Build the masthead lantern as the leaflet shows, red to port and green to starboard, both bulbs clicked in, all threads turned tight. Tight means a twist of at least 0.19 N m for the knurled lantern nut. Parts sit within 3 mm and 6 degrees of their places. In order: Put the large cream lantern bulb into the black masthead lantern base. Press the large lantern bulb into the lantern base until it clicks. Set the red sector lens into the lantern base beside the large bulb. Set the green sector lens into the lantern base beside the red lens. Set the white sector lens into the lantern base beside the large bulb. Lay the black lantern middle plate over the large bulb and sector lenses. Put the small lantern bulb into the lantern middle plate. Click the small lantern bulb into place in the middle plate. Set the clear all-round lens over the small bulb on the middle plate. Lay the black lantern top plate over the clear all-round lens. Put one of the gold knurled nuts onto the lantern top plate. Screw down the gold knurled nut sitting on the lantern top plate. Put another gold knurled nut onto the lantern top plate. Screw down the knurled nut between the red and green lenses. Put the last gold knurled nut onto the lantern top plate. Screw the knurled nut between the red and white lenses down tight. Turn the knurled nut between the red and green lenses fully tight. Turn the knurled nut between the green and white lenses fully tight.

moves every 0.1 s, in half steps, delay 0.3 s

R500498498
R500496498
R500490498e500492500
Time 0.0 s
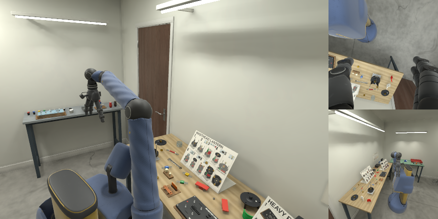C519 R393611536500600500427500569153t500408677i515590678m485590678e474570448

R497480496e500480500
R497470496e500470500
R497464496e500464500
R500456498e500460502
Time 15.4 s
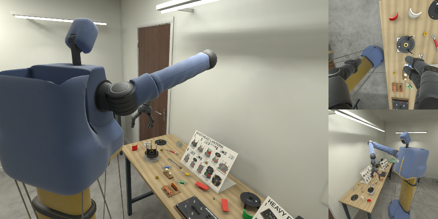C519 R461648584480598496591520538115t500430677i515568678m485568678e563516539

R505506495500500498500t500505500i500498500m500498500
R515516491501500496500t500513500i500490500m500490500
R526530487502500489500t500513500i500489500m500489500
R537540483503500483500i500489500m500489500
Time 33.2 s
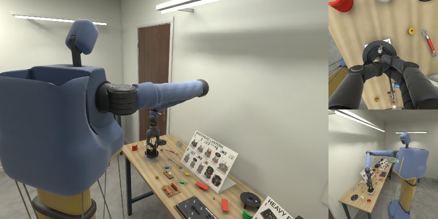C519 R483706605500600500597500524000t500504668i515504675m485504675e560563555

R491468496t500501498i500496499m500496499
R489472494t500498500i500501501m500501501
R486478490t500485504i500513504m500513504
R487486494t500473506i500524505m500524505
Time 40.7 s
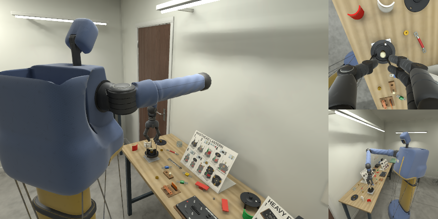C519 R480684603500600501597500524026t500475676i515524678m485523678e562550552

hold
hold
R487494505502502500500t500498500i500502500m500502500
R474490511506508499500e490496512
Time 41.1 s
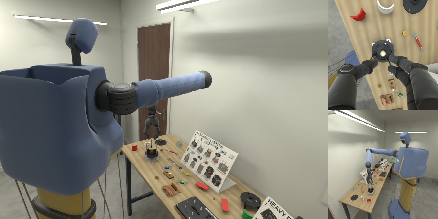C519 R480682603500600500597500524026t500475676i515524678m485523678e562549551

R457486520512516500500t500498500e483496519
R444484529518524501500
R428484538521536502500
R415492546519548505500
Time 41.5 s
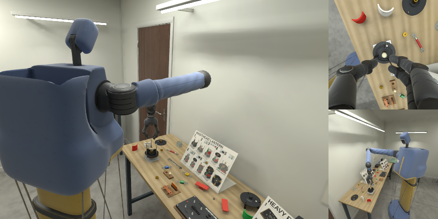C519 R476680606500600505598499518029t500474677i515525678m485525678e560548554

R408512554514560508500
R409532556506566511500e430548570
R416556550494568509500e420556574
R429568544483564507500
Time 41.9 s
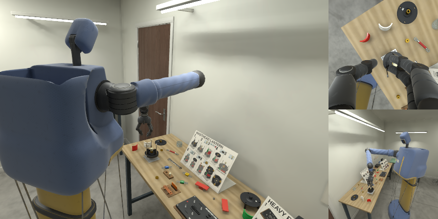C519 R460680616501599516599501485030t500473677i515525678m485525678e550552565

R439570532480554504500
R449564524482542499500
R459550518486532499500
R464540515490522500500
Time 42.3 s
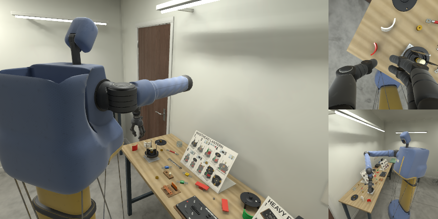C519 R445693626502600506582501443030t500473677i515525678m485525678e533564580

R474528511496514499500
R481518508498508498500
R491508504
hold
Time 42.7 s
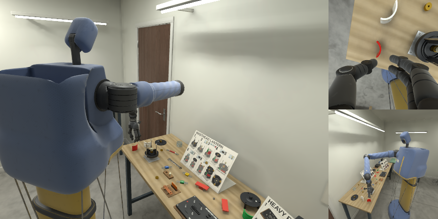C519 R438702629503600497571495430030t500473677i515525678m485525678e522572586

R498498498
hold
R498498500i500499500
R503504504t500503499i500497499m500497499
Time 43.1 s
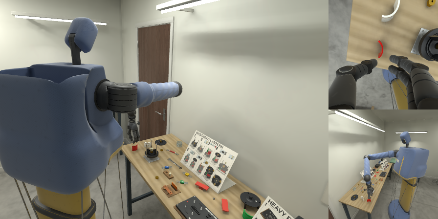C519 R437704629504600496570495429030t500473677i515525678m485525678e521574587

R508512511500498500500t500502500i500498500m500498500
R513522516500494500500t500503499i500498499m500497499
R516530519500492500500t500506499i500495499m500495499
R513540516t500500501i500500501m500501500
R508544509502496500500t500498501i500501501m500502501
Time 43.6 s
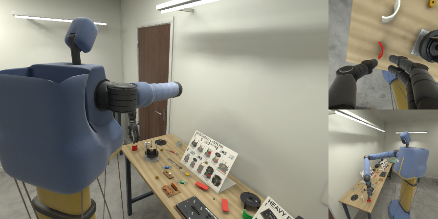C519 R439706631504600496571495429026t500475676i515524678m485523678e521575587

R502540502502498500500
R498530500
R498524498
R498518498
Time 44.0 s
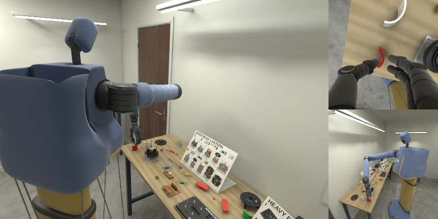C519 R441715634504600496574495432025t500476677i515523678m485523678e520580586

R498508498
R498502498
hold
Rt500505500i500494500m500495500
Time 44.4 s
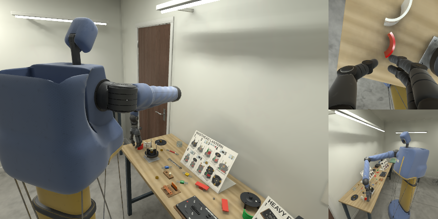C519 R441720634503600496573495432026t500475677i515523678m485524678e519583586

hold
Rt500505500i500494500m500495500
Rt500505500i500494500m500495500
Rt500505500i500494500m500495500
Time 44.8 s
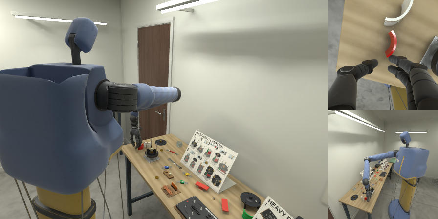C519 R441720634503600497573495432022t500477677i515521678m485522678e519583586

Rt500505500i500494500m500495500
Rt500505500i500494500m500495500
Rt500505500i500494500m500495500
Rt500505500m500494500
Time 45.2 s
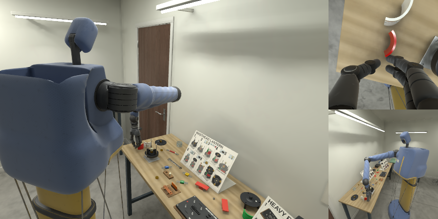C519 R441720634503600497573495432009t500483677i515513678m485516678e519583586

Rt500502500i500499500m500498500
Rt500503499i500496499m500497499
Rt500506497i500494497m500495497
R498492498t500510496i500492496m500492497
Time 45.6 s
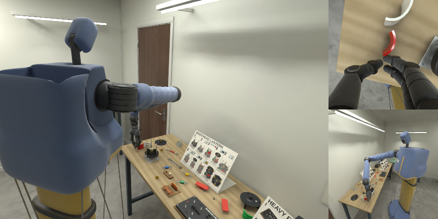C519 R441720634503600497573495432000t500489677i515507679m485510678e519583586

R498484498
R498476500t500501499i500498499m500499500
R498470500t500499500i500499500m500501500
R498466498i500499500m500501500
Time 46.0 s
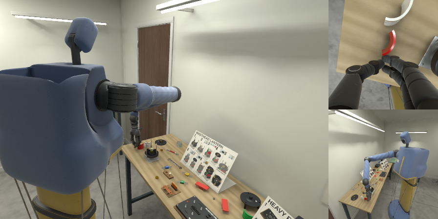C519 R441719634503600497573495432000t500493675i515505677m485506677e519582586

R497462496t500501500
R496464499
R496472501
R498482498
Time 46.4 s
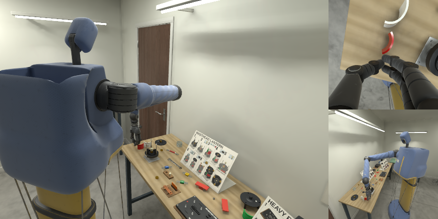C519 R442713634504600497573495432000t500492675i515505678m485507677e521578586

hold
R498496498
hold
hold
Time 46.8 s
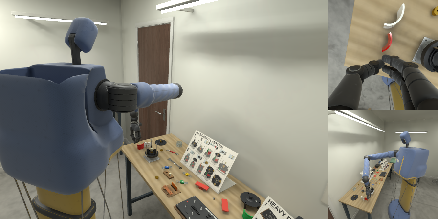C519 R441708634504600497573495432000t500492676i515505678m485507677e521576586

R502494500502506502500t500499500i500501500m500501501
R507488503503512504500t500492501i500509501m500508501
R513484506505522503500t500484501i500517501m500516501
R518484507505530503500t500483500i500518500m500517500
R518486507500530500500t500489500m500512500
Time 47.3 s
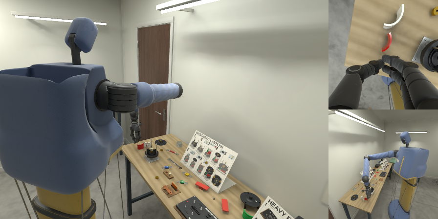C519 R442708634503600498571496430000t500491676i515506678m485507677e523576585

R515486505495528497500t500495500
R509488506493522497500i500503500
R507490507495516497500e493492505
R505494503e493494505
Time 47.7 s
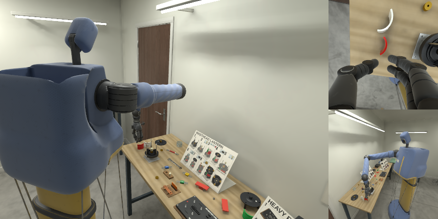C519 R446705636501600498557498418028t500474676i515524678m485524678e526576583

hold
hold
hold
R504504501t500502500i500499500m500499500
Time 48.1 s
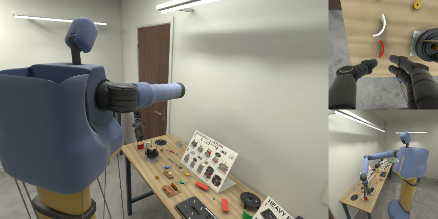C519 R448704637503600495548495413030t500473677i515526678m485525678e526575584

R511510506t500505499i500496499m500497499
R520522508t500502500i500499500m500499500
R524530510t500505498i500496499m500496499
R520540508t500498501i500500501m500500501
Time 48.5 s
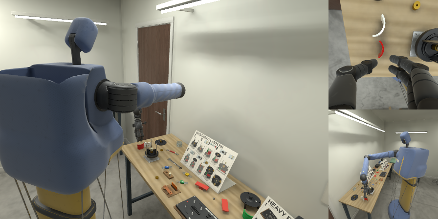C519 R449705637503600495549495413029t500474677i515525678m485525678e526575583

R511542506t500498501
R502540502t500497501
R498532498
R498522498
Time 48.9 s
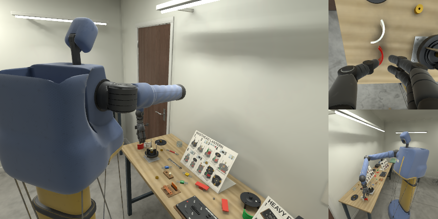C519 R453712640502600495549494413024t500477676i515523678m485523678e526580583

R498516498
R498508498
hold
hold
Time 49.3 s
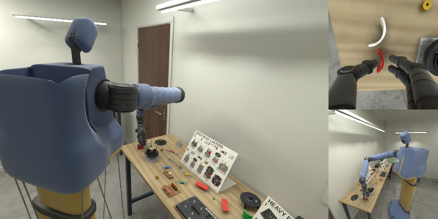C519 R454719640503600495549494413027t500475677i515524679m485524678e525584582

Rt500505500i500494500m500494500
hold
Rt500505500i500494500m500494500
Rt500505500i500494500m500494500
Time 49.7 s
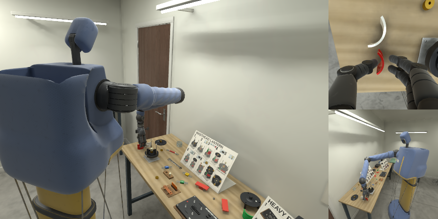C519 R454720640503600495549495413025t500476677i515523679m485523679e525584582

Rt500505500i500494500m500494500
Rt500505500i500494499m500494499
Rt500505500i500494499m500494499
Rt500505500i500494500m500494500
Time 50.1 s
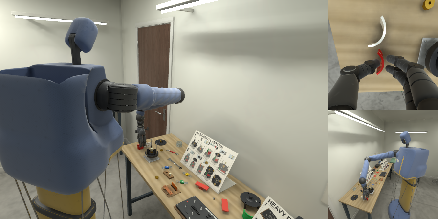C519 R454720640503600495549495413010t500483677i515515679m485515679e525584582

Rt500505500i500495500
Rt500501500i500499500m500500499
Rt500504498i500498498m500498498
Rt500508496i500495497m500495497
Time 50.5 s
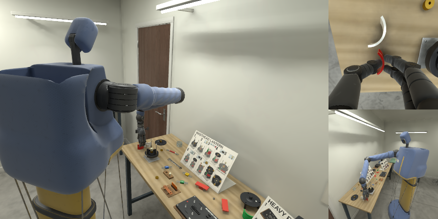C519 R454720640503600495549495413000t500487677i515509679m485510679e525584582

Rt500509495i500493496m500493497
Ri500493497
Rt500508496m500492497
hold
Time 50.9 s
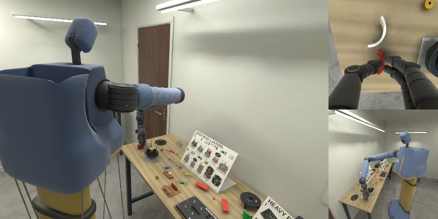C519 R454720640503600495549495413000t500489676i515509678m485510678e525584582

R498492498
R498486498
R498476498
R498470498
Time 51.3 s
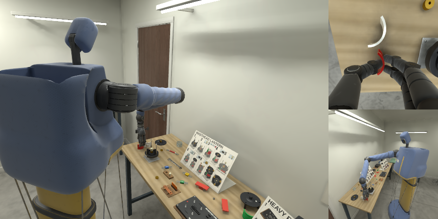C519 R454719640503600495549495413000t500489676i515509677m485509677e525584582

R498464500
R498462500
R498464498
R498472498
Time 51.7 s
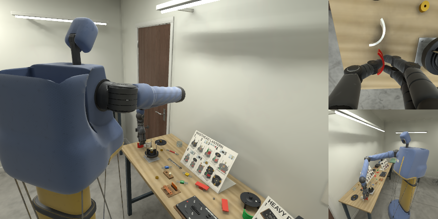C519 R453714640503600496549495413000t500489676i515509677m485509677e526581582

R498482498
R498490498
hold
hold
